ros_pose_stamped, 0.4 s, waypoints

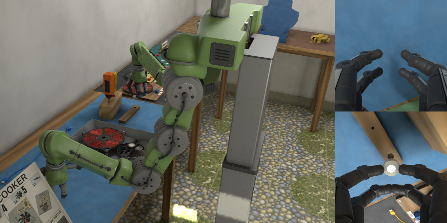R 502 -473 77, 0 -1 -100, 86 -51 0, 21, tips 19 -17 131, 18 19 131, -18 6 130, -18 -5 131. L 475 308 45, 20 -21 -96, -61 74 -29, 30, tips 19 23 147, 18 -23 147, -18 -23 146, -18 23 147. Base. Camera -193 1188 925, 27 -85 -46, -94 -33 6
right_pose: {position: {x: 0.5019, y: -0.4727, z: 0.0766}, orientation: {x: 0.869, y: 0.495, z: -0.001, w: 0.003}}
right_gripper: {position: 0.0206}
right_thumb: {thumb_x: 0.0185, thumb_y: -0.0175, thumb_z: 0.1309}
right_index: {index_x: 0.0184, index_y: 0.0192, index_z: 0.1305}
right_middle: {middle_x: -0.0184, middle_y: 0.0064, middle_z: 0.1305}
right_ring: {ring_x: -0.0184, ring_y: -0.0050, ring_z: 0.1307}
left_pose: {position: {x: 0.4754, y: 0.3079, z: 0.0451}, orientation: {x: -0.337, y: 0.930, z: -0.133, w: 0.060}}
left_gripper: {position: 0.0299}
left_thumb: {thumb_x: 0.0187, thumb_y: 0.0233, thumb_z: 0.1467}
left_index: {index_x: 0.0184, index_y: -0.0226, index_z: 0.1465}
left_middle: {middle_x: -0.0184, middle_y: -0.0225, middle_z: 0.1462}
left_ring: {ring_x: -0.0184, ring_y: 0.0227, ring_z: 0.1466}
base: {forward: 0.0000, left: 0.0000, turn_left: 0.000}

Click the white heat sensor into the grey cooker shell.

right_pose: {position: {x: 0.4687, y: -0.3289, z: 0.0872}, orientation: {x: 0.786, y: 0.618, z: -0.004, w: -0.002}}
right_gripper: {position: 0.0058}
right_thumb: {thumb_x: 0.0185, thumb_y: -0.0115, thumb_z: 0.1277}
right_index: {index_x: 0.0184, index_y: 0.0103, index_z: 0.1264}
right_middle: {middle_x: -0.0184, middle_y: -0.0014, middle_z: 0.1262}
right_ring: {ring_x: -0.0184, ring_y: 0.0029, ring_z: 0.1263}
left_pose: {position: {x: 0.4752, y: 0.3084, z: 0.0451}, orientation: {x: -0.337, y: 0.930, z: -0.134, w: 0.060}}
left_gripper: {position: 0.0296}
left_thumb: {thumb_x: 0.0187, thumb_y: 0.0225, thumb_z: 0.1467}
left_index: {index_x: 0.0184, index_y: -0.0222, index_z: 0.1465}
left_middle: {middle_x: -0.0184, middle_y: -0.0222, middle_z: 0.1462}
left_ring: {ring_x: -0.0184, ring_y: 0.0222, ring_z: 0.1467}
base: {forward: 0.0001, left: -0.0001, turn_left: 0.000}
